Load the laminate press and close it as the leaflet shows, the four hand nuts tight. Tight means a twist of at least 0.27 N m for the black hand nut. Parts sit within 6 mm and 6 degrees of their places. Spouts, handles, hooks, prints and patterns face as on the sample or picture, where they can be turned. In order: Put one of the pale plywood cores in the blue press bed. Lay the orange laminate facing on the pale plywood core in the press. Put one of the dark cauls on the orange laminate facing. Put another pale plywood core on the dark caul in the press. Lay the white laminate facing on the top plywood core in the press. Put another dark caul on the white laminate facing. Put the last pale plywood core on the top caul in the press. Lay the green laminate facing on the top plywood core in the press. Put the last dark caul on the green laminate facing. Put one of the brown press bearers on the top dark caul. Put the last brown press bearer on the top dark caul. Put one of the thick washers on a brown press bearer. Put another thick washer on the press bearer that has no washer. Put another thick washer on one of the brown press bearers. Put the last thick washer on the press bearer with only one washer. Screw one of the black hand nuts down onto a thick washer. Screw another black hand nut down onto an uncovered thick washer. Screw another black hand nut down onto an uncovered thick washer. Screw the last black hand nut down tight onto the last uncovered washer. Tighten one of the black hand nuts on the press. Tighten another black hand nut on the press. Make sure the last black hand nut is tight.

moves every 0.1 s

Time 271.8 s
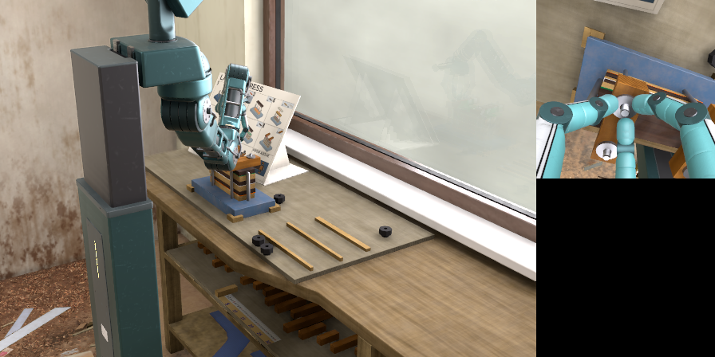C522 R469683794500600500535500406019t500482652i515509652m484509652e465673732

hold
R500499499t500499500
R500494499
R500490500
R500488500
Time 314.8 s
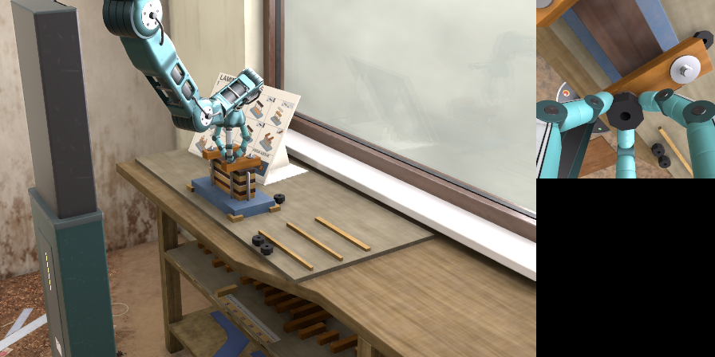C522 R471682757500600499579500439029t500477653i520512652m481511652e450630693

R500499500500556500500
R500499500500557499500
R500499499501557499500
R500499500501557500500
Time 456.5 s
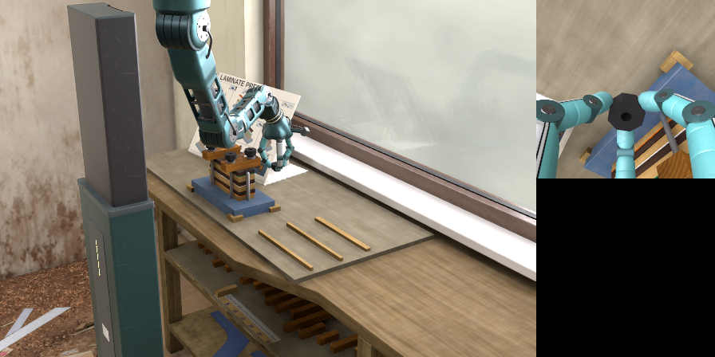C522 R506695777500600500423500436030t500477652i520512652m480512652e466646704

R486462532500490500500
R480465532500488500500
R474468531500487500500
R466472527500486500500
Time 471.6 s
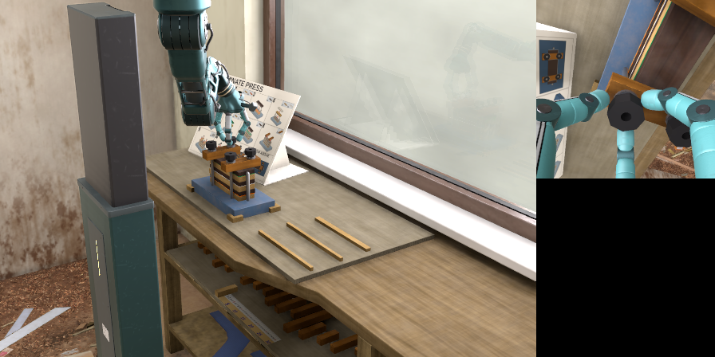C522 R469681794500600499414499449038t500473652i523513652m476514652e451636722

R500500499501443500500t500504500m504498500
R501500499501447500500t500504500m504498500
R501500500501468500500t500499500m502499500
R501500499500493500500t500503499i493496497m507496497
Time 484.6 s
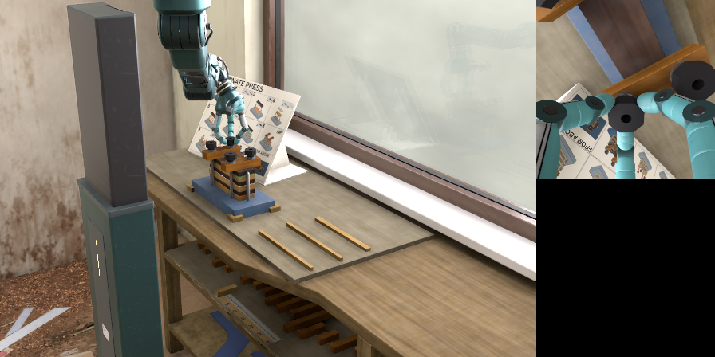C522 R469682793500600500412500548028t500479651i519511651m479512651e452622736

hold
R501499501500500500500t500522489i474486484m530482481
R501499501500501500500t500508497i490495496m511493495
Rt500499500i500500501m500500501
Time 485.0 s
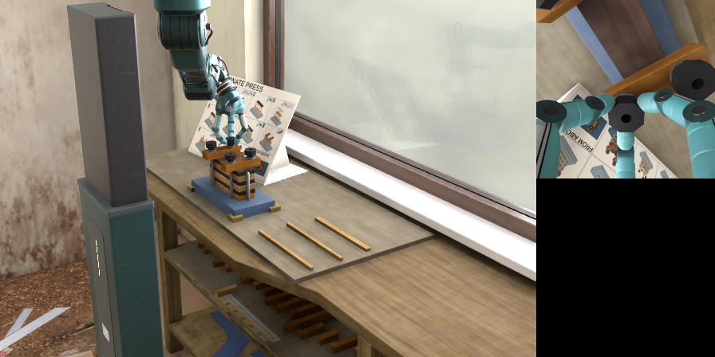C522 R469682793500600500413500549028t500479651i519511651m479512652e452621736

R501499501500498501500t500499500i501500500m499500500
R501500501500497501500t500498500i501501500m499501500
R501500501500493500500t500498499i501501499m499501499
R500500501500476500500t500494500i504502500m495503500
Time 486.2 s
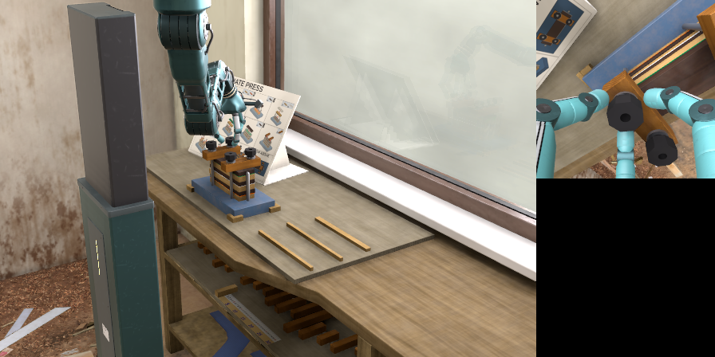C522 R469682794500600500449500414037t500474652i524514653m477514652e454641715

Rt500508497i489494496m510494496
R500500499500498500500t500517491i478487487m524486486
Rt500519490i476486485m527485484
hold
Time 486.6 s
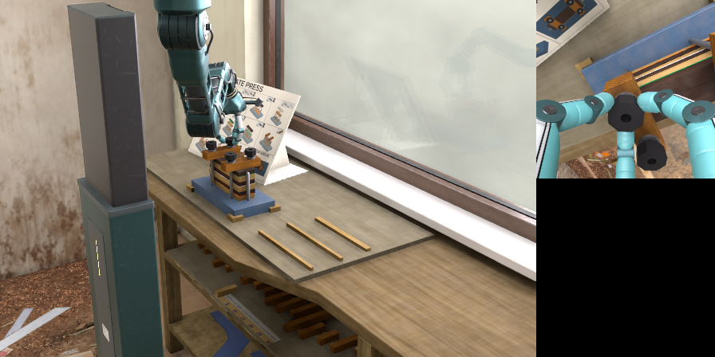C522 R470682794500600500459500409029t500478651i519511651m479512652e455642714

R500499499t500519491i476487486m527485484
Rt500519490i476486485m527484483
hold
R499499499t500521489i474486483m529483481
Rt500519490i476487485m527484483
Rt500521489i474486483m529483481
Rt500524487i471484480m532481478
Rt500527484i468482476m535479473
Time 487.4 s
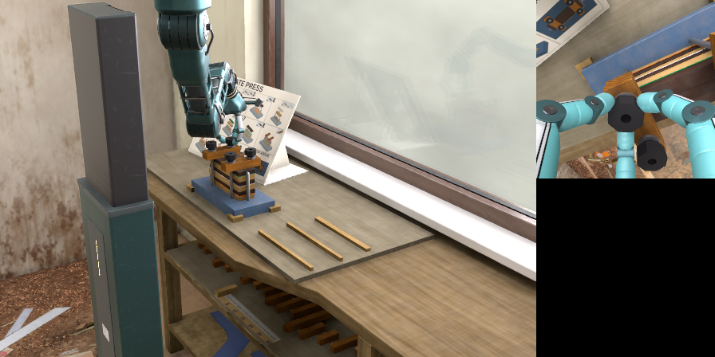C522 R470682794500600500459500409028t500479651i519511651m479512652e455642714

R499499499499512500500t500528484i466481475m537478472
R499499499499534500500i466481475
R499499499500550500500i467481475
R499499499500556500500
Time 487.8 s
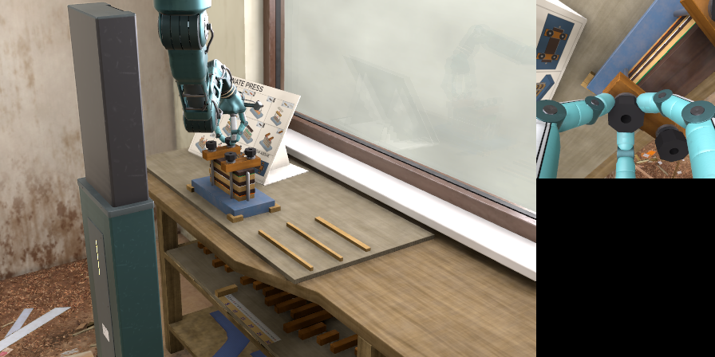C522 R470682793499600500419500441028t500479651i518511651m479512651e453639717

R499499500500557500500
R499499500499557500500
R499499501499557500500
R499499501499557499500
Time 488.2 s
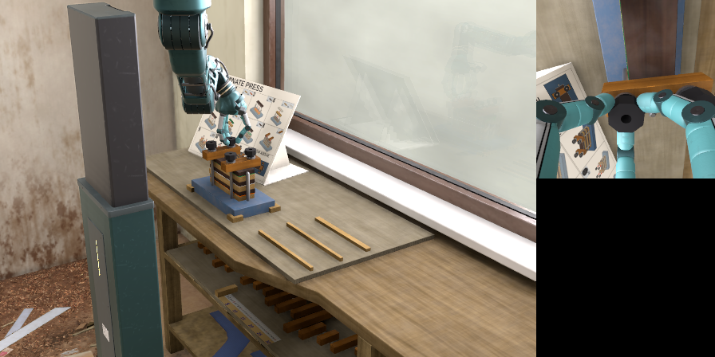C522 R469682793499600500402499519028t500479651i519511651m479512651e451629729

R500498501500544499500
R500498501500523499500
hold
hold
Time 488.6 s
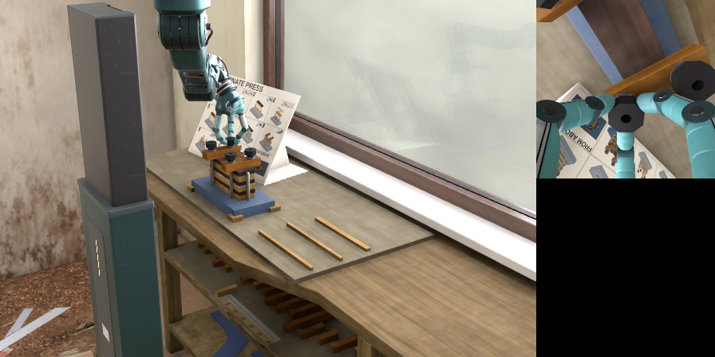C522 R469682793500600500412500548028t500479651i518511651m479512651e452622735

Ri466482476
Rt500515493i481490490m521488489
R501499502500502500500t500499500i499500500m501500500
Ri501500500m499500500
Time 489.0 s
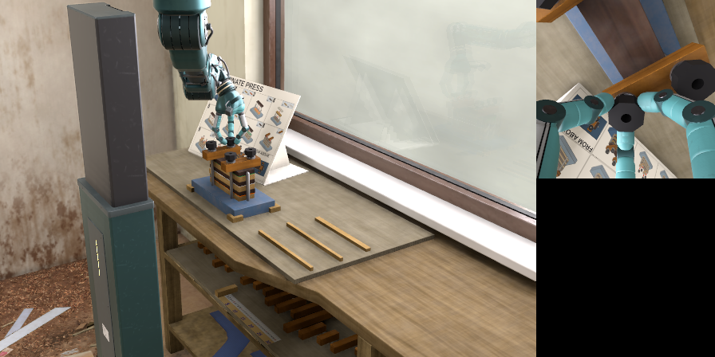C522 R469682793500600500413500549031t500477651i520512652m478513652e452621736

R500499501500500500500t500499500i501500500m499501500
R500500501500498501500t500499499i501500499m499501499
R500500501500497501500t500498499i501501499m498501499
R501500501500486500500t500492500i507504500m494503500
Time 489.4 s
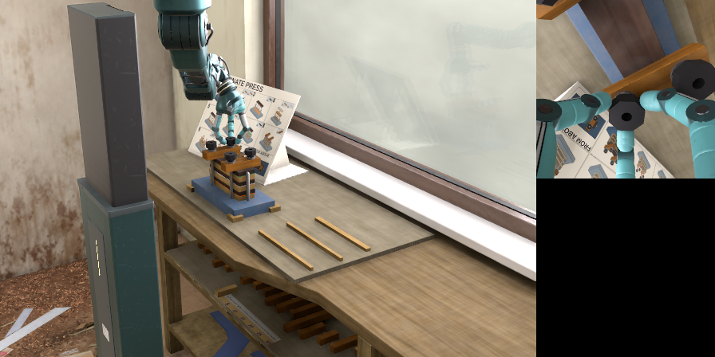C522 R469682794499600500411499545036t500475651i522513651m476514651e452622736

R500500500500465500500t500490501i508505500m495503501
R499500499500450500500t500493501i507504501
R500500498501445499500t500497501i503502501
R501500498501445499500i500500501
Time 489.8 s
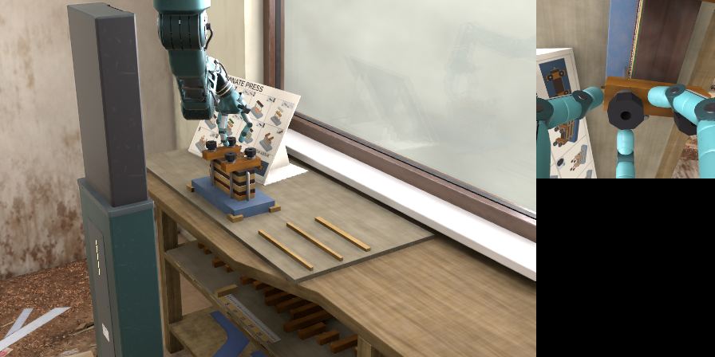C522 R469682794500600500403500475050t500467652i530517652m472516652e451633726

R501500499500445500500
R501500500500445500500t500504500i496498500m504497500
R501501500500445500500t500510500i491495500m509495500
R501500499501457500500t500512500i489494500m510494500
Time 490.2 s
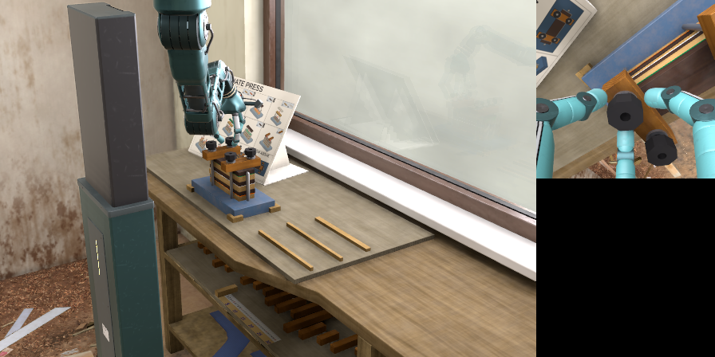C522 R469682794500600500449499414038t500473652i524514653m477513652e454641716

R501499500501479500500t500502500i496498499m504498499
Rt500511495i485491492m515491492
R500500499500500500500t500521489i474485483m528484482
Rt500520490i475486485m526485484
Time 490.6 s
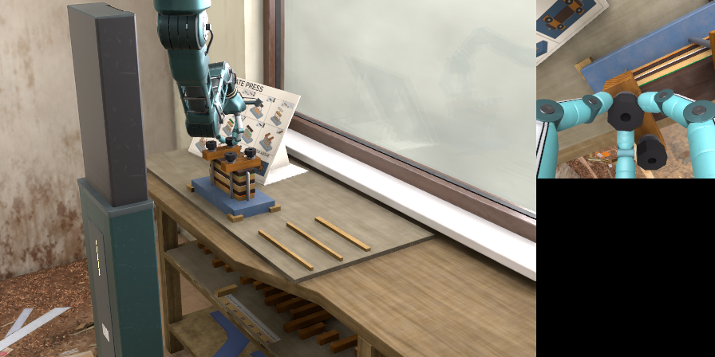C522 R469682794500600500459500409029t500477651i519511651m480512651e455642714

Rt500521489i474485483m528484482
R500499499500512500500t500525486i469482478m533481476
R500499499499534500500t500527484i466481474m536479472
R500499499499550500500t500522488i472484481m531482479
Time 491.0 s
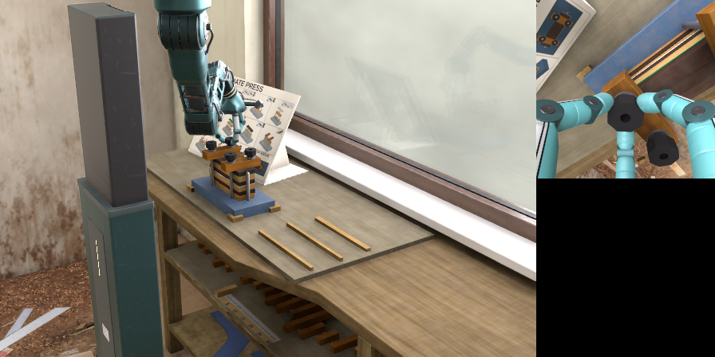C522 R469682793499600500432499426028t500478651i519511651m480512651e454641716

R499499499500556500500t500519490i475486484m529484482
R499499500500556499500t500522488i471484480m532482478
R500499500499556500500t500519491i475486484m529484482
R500499500500556500500t500522488i471484480m532482478
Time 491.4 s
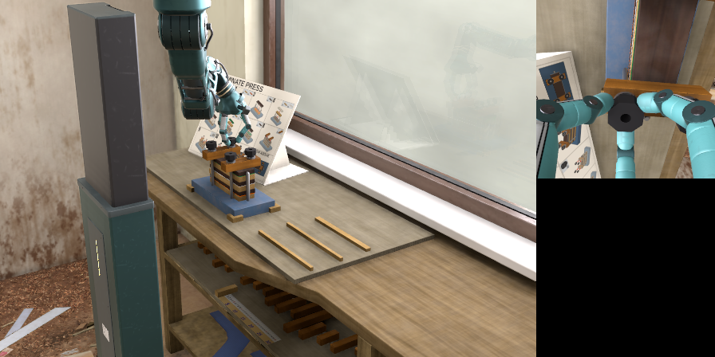C522 R469682793499600500400499499028t500478651i519511651m480512651e451633726

R500499501500556500500t500525486i468482477m535480474
R500499501499544499500t500522488i471484480m532482478
R501498501499522500500t500519491i474486484m529484482
R501498500500506500500t500522488i471484480m532482478
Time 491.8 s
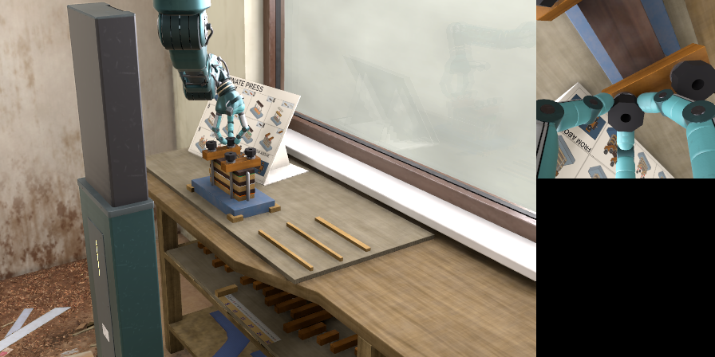C522 R469682793500600500412500547028t500478651i519511651m480512651e452621736

Rt500525486i468482476m535480474
Rt500526485i466481474m536479472
Rt500514494i481490490m520488489
R501499501500502500500t500499500i500500501m500500501
Ri501500500m499500500
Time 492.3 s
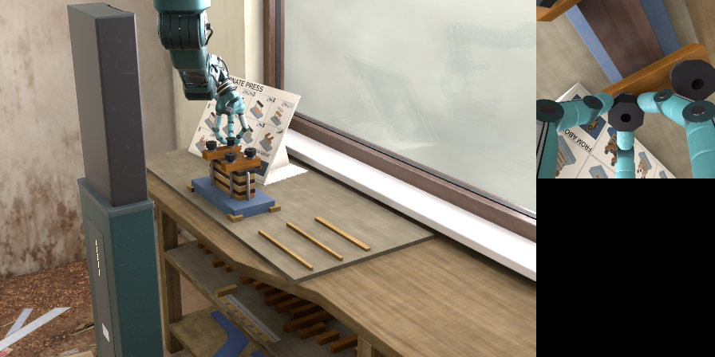C522 R469682793500600500412500548030t500477651i519511651m479512652e452621736

R501499501500500500500t500498500i501501500m499501500
R501500501500498501500i501501499m499501499
R500500500500497501500t500497499i501501499m498501499
R500501500501485500500t500493501i506503500m495503500
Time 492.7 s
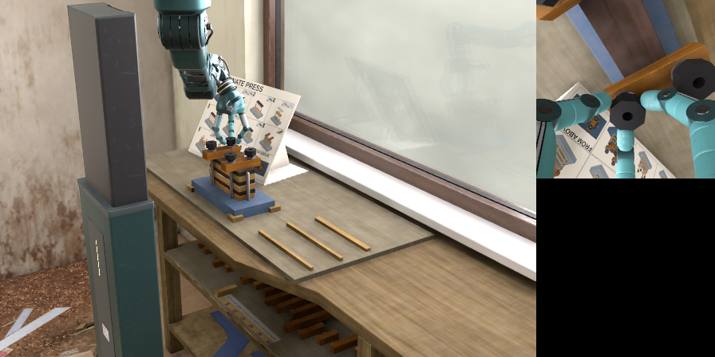C522 R470682793500600500412500547035t500475651i523513652m477513651e452621736

R499501500501465500500i507504500m495503501
R499500499500450500500t500495502i506504501m496503501
R500499499500445500500t500497501i503502501
R501500499500445499500
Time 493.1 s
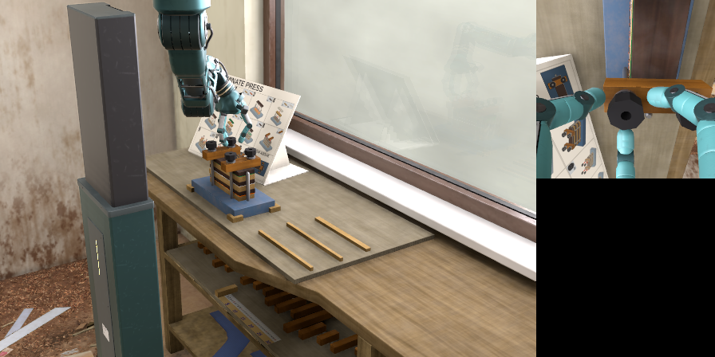C522 R469682794499600500401499485048t500468652i529517652m472516652e451633726

R501501499501445499500
R500500499501445500500t500506500i495497500m504497500
R500500499500445500500t500512500i491495500m509495500
R501500500500457499500t500512500i489494500m510494500
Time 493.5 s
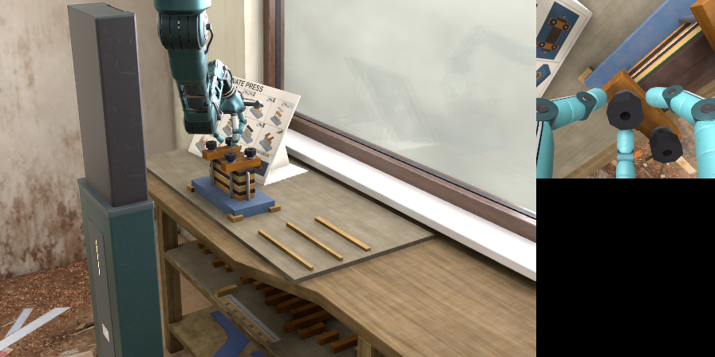C522 R469682793500600500442499418041t500472652i526515653m475514652e454641716

R501500500501479500500t500503499i495497499m505497499
Rt500512494i484491492m516491492
R500500499500499500500t500522488i474485483m528484482
Rt500528484i468482477m534480475
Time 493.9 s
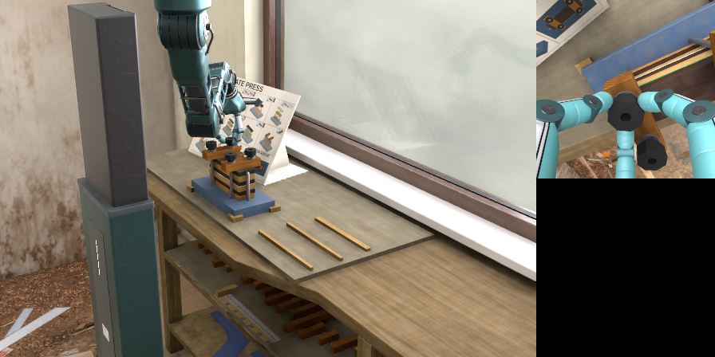C522 R469682794500600500459500409030t500477652i519511651m479512652e455642714

Rt500529483i467481475m535479473
R500499499500513500500m536479473
R500499499499534500500
R499499499499550500500
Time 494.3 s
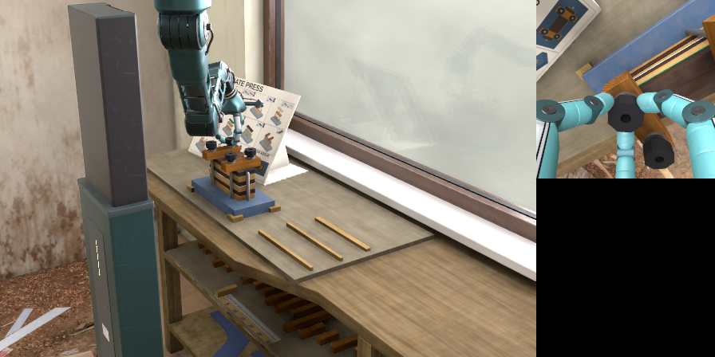C522 R469682794500600500440500420028t500478651i519511651m479512651e454641716

R499499499500556500500m536479472
R499499499500556500500
R499499500500557500500
R499499500499557500500
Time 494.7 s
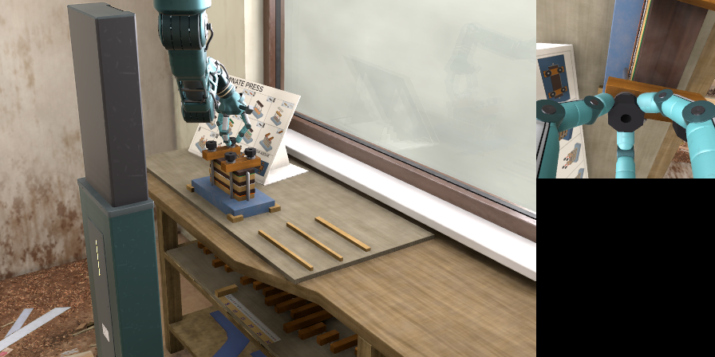C522 R469682793499600501401499488028t500478651i519511651m480512651e451633725

R500499501499557500500
R500498501499545499500
R501498501499524499500
R501498501
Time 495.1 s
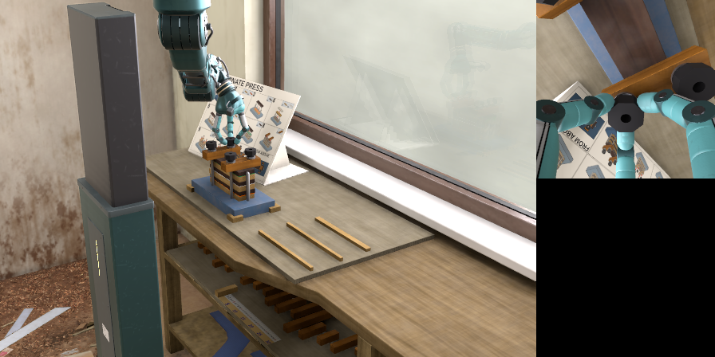C522 R469682793500600500411501546028t500479651i519511651m480512651e452622735

hold
hold
Rt500514493i482490490m520488489
R501499501501503501500t500499500i499500500m501500500
Ri501500500m499500500
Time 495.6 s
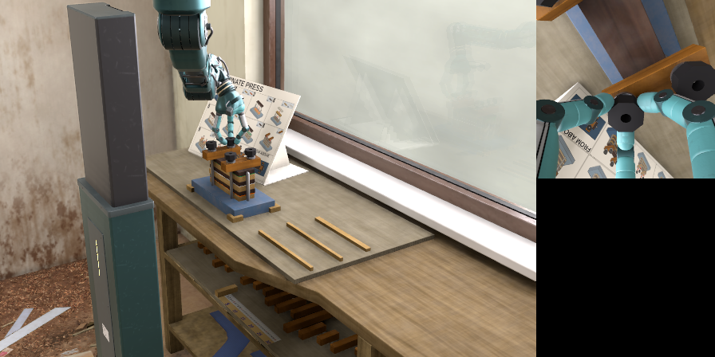C522 R469682793500600500412500547029t500478651i519511651m479512652e452622736

R501499501500501500500t500499500i501501500m499500500
R500499501500498500500t500498500i501500500m499500500
R500500501500494500500t500497500i501500499m499501499
R499500501500476500500t500492501i505503500m495503500
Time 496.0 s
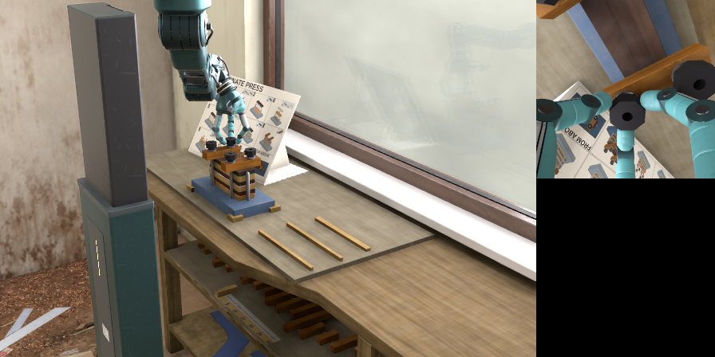C522 R469682793500600500410500545035t500475651i523513652m477513652e452622735

R499500500500457500500i507504500
R500500499500447500500t500494501i507504501m495503501
R501500498500445500500i503502501
R501500498500445500500
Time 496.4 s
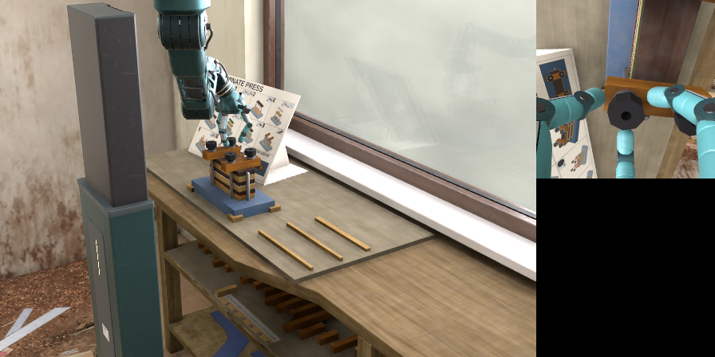C522 R469682794499600500403499476049t500468652i529517652m472516652e451634724

R501500499501445500500t500502500i498499500m502499500
R500501500501445500500t500508500i493496500m507496500
R501500500501449499500t500511500i490494500m510494500
R501500500501467499500t500510500i490494500m509495500
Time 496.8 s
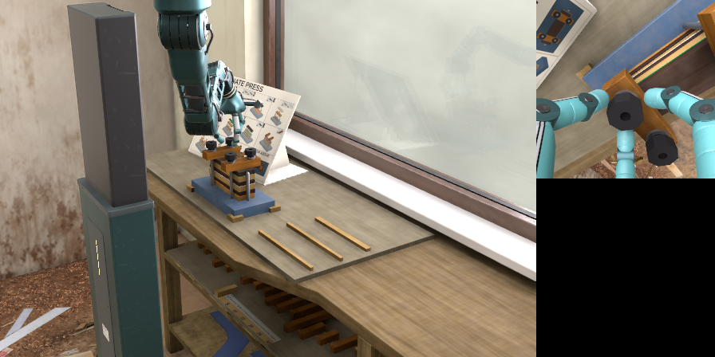C522 R469682794500600500449500414037t500474652i524514653m477513652e454641715

Rt500507498i490494496m510494496
Rt500517491i478487486m524486485
Rt500527484i467481475m535480474
Rt500525486i470483479m532481477
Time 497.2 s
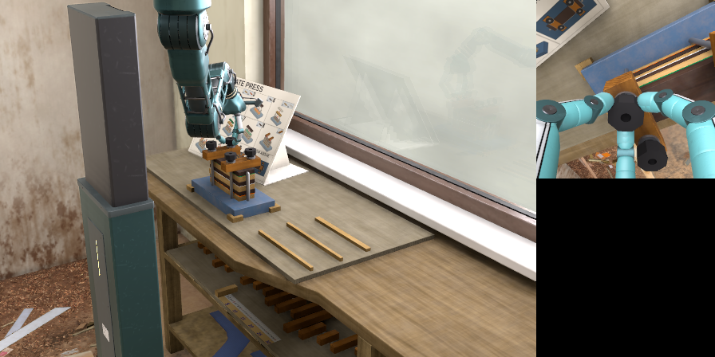C522 R469682794500600501458501409028t500478651i519511651m479512652e455642714

R500499499t500526485i469482477m534480474
R500499499499508500500t500527484i467481475m536479472
R500499499499522500500
R499499499500533500500
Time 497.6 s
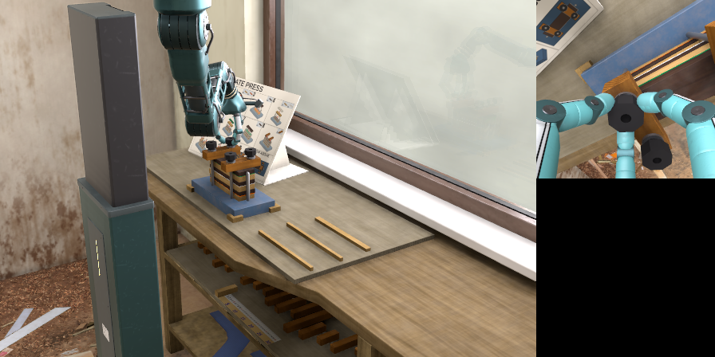C522 R469682794500600500446500416028t500479651i519511651m479512652e454641715

R499499499500537500500
R499499499500531500500
hold
R499498500500506500500
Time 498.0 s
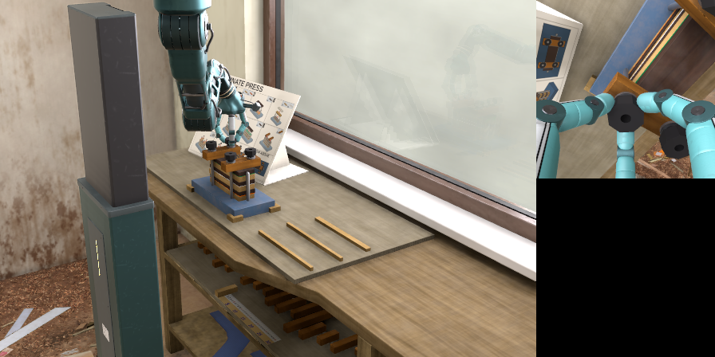C522 R469682793500600500419500442028t500479651i519511651m479512652e452639719

hold
hold
R499499500500517500500
R499499500500532500500
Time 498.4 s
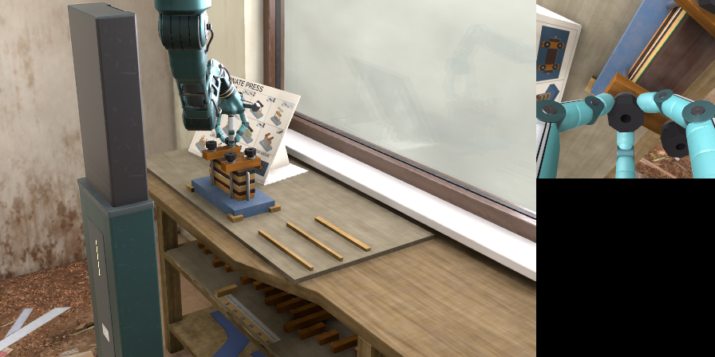C522 R469682793499600500414500449028t500479651i519511651m479512652e452638720

R499499500500539500500
R499499500499538500500
R500499501499525499500
R500498502500512499500i467482476m538478471
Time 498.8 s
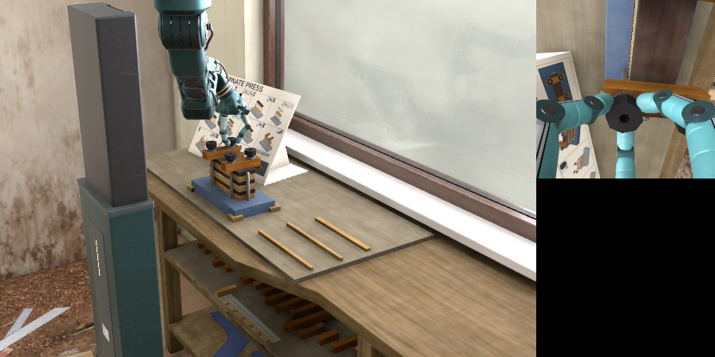C522 R469682793500600500400499490028t500478651i518511651m480512651e451632726

Ri467483477m536478472
Ri468483476m535479472
R502499501500505500500i468483477m535479473
R502499501500518500500
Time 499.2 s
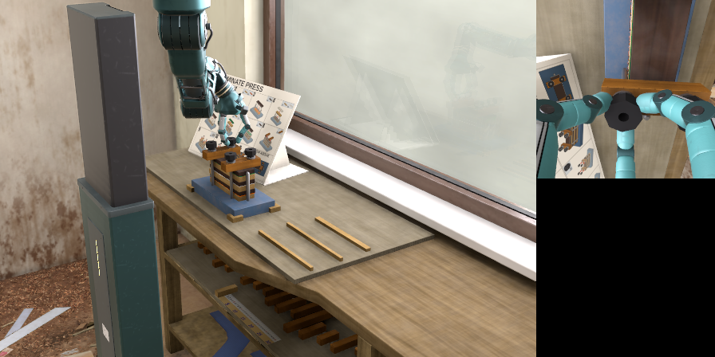C522 R469682793500600500400500494028t500477651i518510651m480511651e450632727

R502499501500532500500t500529483i468483477m535479472
R503499500500539500500t500530483i468483477m534479473
R503499498500538500500t500531482i467482476m533479474
R500499496500526500500t500528484i464480474m531480476
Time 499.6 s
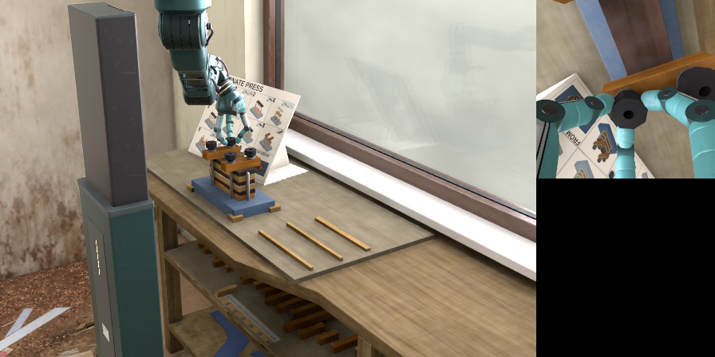C522 R470682794500600500407500538028t500480650i523513652m483510650e451623734

Rt500526485i462478473m530481476
Rm531481476
Ri461478472m533480475
Rt500520490i470483481m527483482
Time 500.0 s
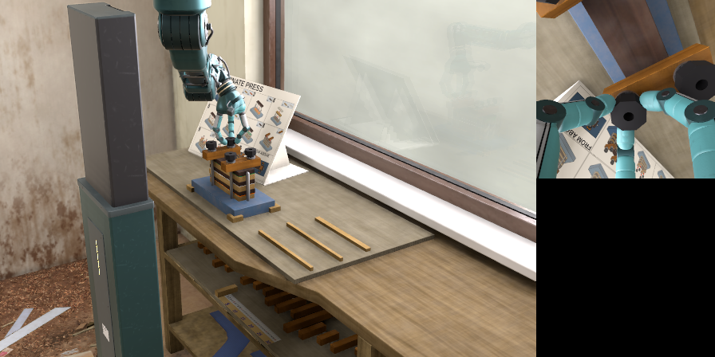C522 R470682793500600500411500546028t500480650i521512652m481511651e452622735

Rt500507497i489494495m511494495
Rt500499500i501500500m501500500
Rt500499500i502501500m499500500
R499500500t500498500i502501500
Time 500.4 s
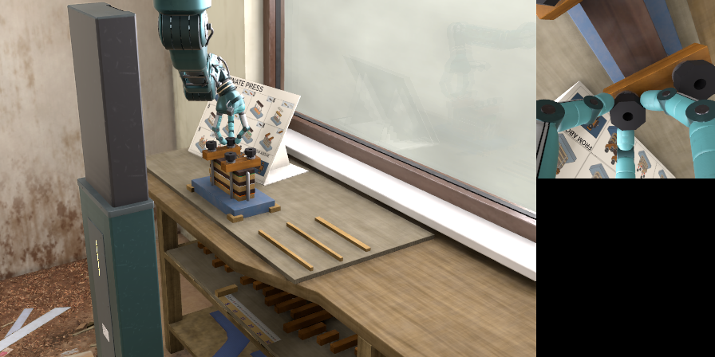C522 R469682793500600501412500547032t500478651i523513652m479512652e452622735

Rt500499500i502501500m499500500
Rt500494500i505503500m495503500
Rt500491500i505503500m493504500
Rt500491501m494504500
